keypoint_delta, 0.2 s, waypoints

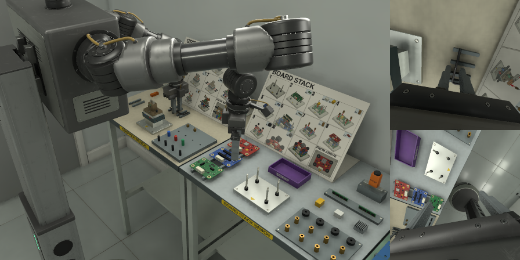R 114 672 956, 0 100 0, -16 0 -99, 110. L -97 887 1547, -1 100 -1, 75 1 66, 21. Base. Camera 1774, -1 54 84, 100 1 0

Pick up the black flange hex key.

R499500500 L499508500502501500501501500 B500500500
